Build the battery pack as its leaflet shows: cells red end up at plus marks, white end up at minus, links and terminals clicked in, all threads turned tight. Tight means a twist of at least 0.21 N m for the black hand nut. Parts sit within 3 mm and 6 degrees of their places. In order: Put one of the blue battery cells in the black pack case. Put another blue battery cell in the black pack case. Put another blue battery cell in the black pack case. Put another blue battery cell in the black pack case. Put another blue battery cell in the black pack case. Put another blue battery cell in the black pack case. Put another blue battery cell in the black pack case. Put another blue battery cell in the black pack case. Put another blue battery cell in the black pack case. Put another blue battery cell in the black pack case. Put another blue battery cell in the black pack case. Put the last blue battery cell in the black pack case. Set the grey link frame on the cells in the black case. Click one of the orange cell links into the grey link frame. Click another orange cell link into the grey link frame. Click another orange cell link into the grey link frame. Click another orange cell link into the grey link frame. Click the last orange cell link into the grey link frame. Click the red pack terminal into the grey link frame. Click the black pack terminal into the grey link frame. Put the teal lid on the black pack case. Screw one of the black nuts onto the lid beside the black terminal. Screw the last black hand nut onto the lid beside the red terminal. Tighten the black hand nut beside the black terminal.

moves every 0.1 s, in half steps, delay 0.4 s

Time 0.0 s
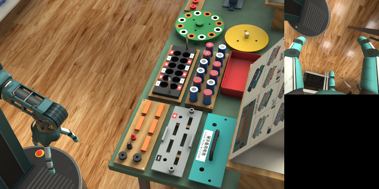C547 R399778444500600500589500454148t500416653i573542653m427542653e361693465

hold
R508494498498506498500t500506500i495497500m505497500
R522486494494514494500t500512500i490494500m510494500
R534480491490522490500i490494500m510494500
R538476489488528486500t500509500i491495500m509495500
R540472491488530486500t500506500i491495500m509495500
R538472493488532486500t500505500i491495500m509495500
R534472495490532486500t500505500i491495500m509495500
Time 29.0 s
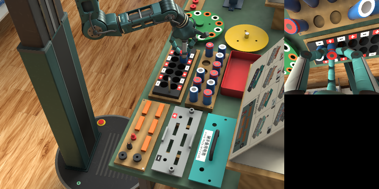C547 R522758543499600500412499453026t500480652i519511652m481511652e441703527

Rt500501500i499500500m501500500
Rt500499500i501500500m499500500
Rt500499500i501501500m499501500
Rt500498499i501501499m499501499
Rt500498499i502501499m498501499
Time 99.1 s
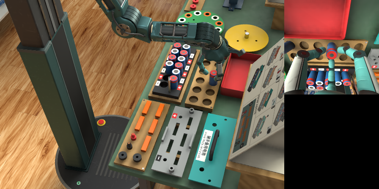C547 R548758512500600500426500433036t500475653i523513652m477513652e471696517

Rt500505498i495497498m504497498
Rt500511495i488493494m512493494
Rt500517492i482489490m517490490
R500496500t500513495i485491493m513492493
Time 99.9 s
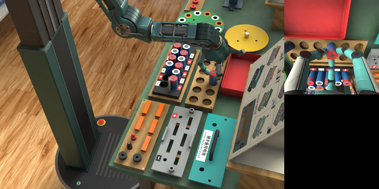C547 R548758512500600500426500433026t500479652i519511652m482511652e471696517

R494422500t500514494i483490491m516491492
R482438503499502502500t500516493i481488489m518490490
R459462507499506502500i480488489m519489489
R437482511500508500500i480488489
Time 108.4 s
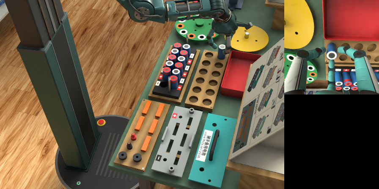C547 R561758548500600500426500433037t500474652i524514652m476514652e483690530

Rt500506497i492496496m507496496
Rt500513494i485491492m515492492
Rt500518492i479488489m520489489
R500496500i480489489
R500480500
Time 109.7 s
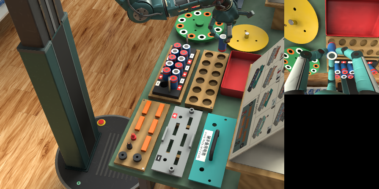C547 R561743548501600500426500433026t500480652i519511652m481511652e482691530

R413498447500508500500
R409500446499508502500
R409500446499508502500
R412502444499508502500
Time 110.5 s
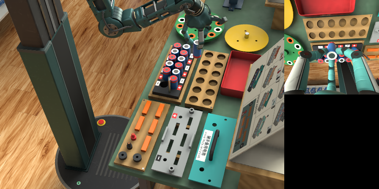C547 R531736530501600500420501440026t500480652i519511652m481511652e458701525

R420502451499506502500
R438512462499504502500
R459522474499504502500
R481532486
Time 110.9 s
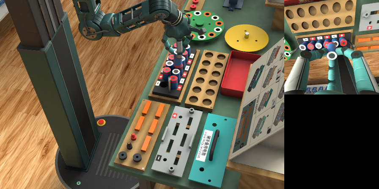C547 R512736518500600500416501445026t500480652i519511652m481511652e440703526

R495536495
R501524498
R500508500
hold
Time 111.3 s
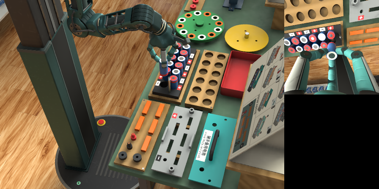C547 R500739511500600500414500448026t500480652i519511652m481511652e430703530

hold
R500510500498500499500
R502520501
R502526501
R500526500
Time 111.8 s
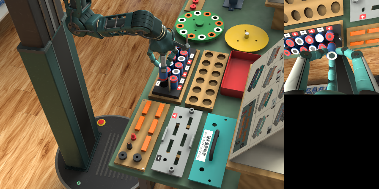C547 R500743511500600500414500448026t500480652i519511652m481511652e429703531

R500524500
R500518500
R500512500
R500510500
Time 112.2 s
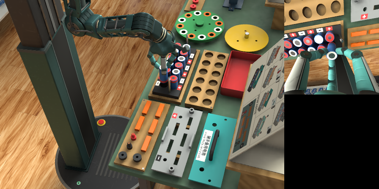C547 R500747511500600499414499448026t500480652i519511652m481511652e428703532

R500512500
R498512499
R498514499
R500516500
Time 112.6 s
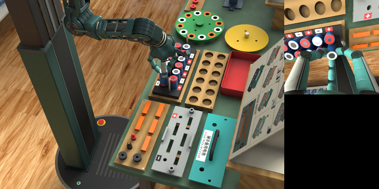C547 R500751511500600499414499448026t500480652i519511652m481511652e427702532

R500516500
R500514500
R500510500
hold
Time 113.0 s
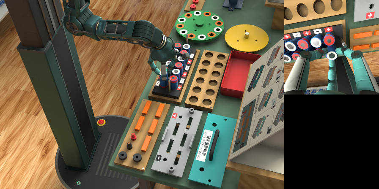C547 R500754511500600499414499448026t500480652i519511652m481511652e427702532

R500502500
hold
hold
hold
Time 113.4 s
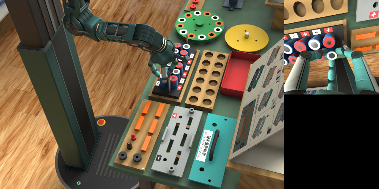C547 R500758511500600499414499448026t500480652i519511652m481511652e427702532

Rt500508497i490494496m509494496
Rt500500501i499500500m501500500
Rt500499500i501500500m499500500
Rt500499500i501501500m499501500
Rt500498499i501501499m499501499
Rt500498499i502501499m498501499
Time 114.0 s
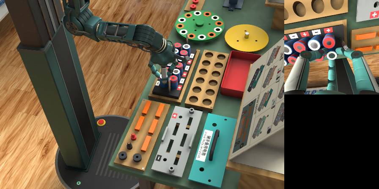C547 R500758511500600499414499448027t500479652i519511652m481511652e427702532

Rt500498499
hold
R499492502t500498500
R499474502i501500501m500500501
R498460499
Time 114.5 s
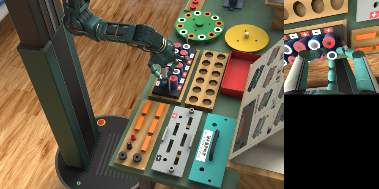C547 R500758511500600499414500448033t500476652i521512652m478513651e427702532

R501454498m500500501
R503456490t500493500i506503500m494503500
R505460481500498500500t500488500i510506500m489506500
R507468469t500483500i515508500m485509500
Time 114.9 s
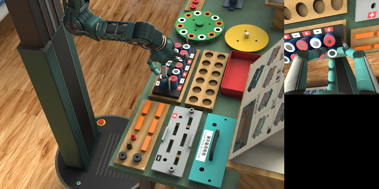C547 R500754511500600499414500448036t500474652i523513652m477513652e426702532

R509478459500498500500t500482500i516509500m484509500
R511488453500496500500t500482500i517510500m483510500
R512498451t500482500i517510500m483510500
R512504451500496500500t500482500i517510500m483510500
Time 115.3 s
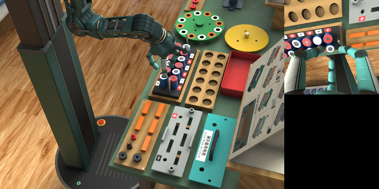C547 R501745508500600499415500448051t500466652i529517653m471517652e429703531

R509508453t500482500i517510500m483510500
R509512455500498500500t500483501i516509500m484509500
R510514455499496502500t500482500i516509500m484509500
R511516453t500489500i512507499m488507499
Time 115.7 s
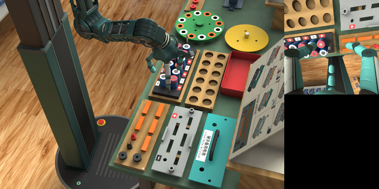C547 R503743498501600499416500446096t500443652i548528653m451528653e436703528

R511516453500498500500t500491499
R509516455500496500500m498501500
R509514455t500498500
R510514455498498499500
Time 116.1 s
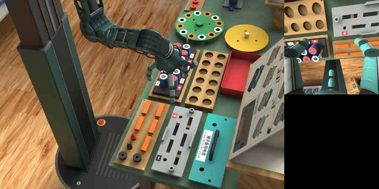C547 R505746488500600500418500443142t500421653i569540653m431540653e443703522

R510516455498498499500
R510516455500496500500
R510516455500496500500
R510516455
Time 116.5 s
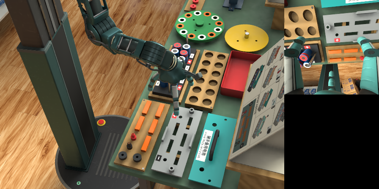C547 R507749478500600500419500442148t500415652i573542652m427542652e448702516

R509516455500498500500
R509514455500496500500
R510514455
R510516455498496499500
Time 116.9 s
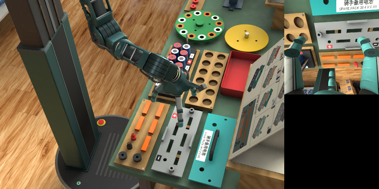C547 R510753468500600500420500440148t500415653i573542652m427542653e453700509

R510516455
R509514455500498500500
R509514453500496500500
R509516459
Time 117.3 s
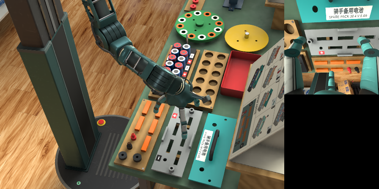C547 R512756458500600500422500438148t500415653i573542652m427542653e458697501

R507516469
R503512480
hold
hold
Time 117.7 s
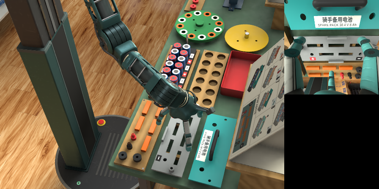C547 R514760448500600500423500436148t500415653i573542652m427542653e462692491

hold
R500500500500498500500
hold
hold
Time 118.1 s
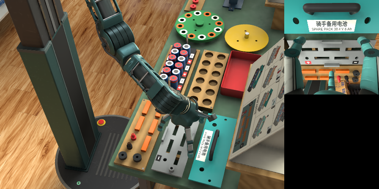C547 R514762445500600500423500436148t500415653i573542652m427542653e465689486

R502512501
R502526499
R501534498
R501534498
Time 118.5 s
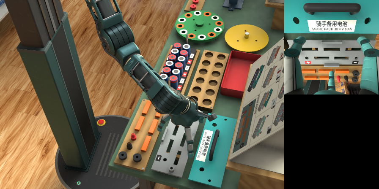C547 R514762445500600500424500435148t500415653i573542652m427542653e465689486

R501530498
R500524500
R500514500
hold
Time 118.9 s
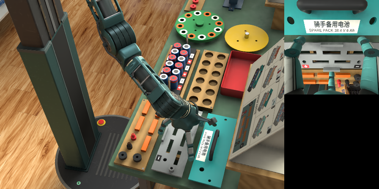C547 R515768444500600500424500435148t500415653i573542652m427542653e466687484

hold
Rt500503500i497498500
Rt500505500i495497500
R502500501t500505500
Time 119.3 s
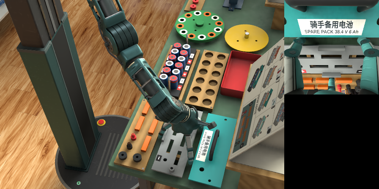C547 R515772444500600500424500435148t500415653i573542652m427542652e468684482

Rt500504500i496498500
Rt500503500i496498500
Rt500503500i496498500
Rt500503500i499499500
Rt500503500i501500500
Rt500503500
Rt500503500
hold
Rt500503500
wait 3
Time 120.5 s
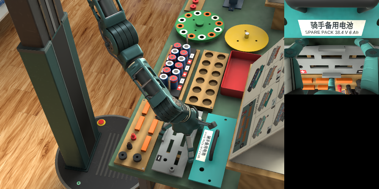C547 R515772444500600500424500435141t500425652i566538652m426543652e468684482

Rt500501500
Rt500509503i485491503m516491505
Rt500521503i470482502m532482506
Rt500531502i458476499m544475505
R500500500
R501502498t500525500
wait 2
R502502501
